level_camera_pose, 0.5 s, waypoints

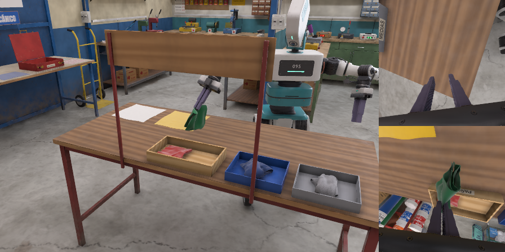R 40 523 1497, -50 77 -40, 79 21 -58, 4. L 877 582 1453, -14 94 -31, 5 32 95, 37. Base. Camera 1523, 0 39 92, 100 0 0
R510631624450577460579521442004 L719646613486594469505532595037 B500500500

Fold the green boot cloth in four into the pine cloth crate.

R509631622450576460579522443006
